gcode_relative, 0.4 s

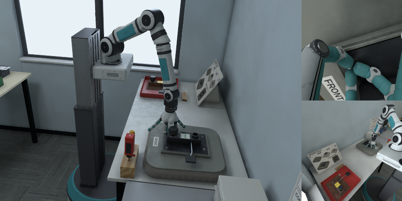R 440 -252 86, 0 0 -100, 28 -96 0, 7, tips 0 -10 132, 109 -35 133, 6 9 132, -9 11 133, -105 -34 136. Base. Camera 393 -1548 948, -4 89 -45, 100 8 5

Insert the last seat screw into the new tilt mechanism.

G91 G1 X0.1 Y0.6 Z0.6 A0.0 B0.0 C0.0 S4.5
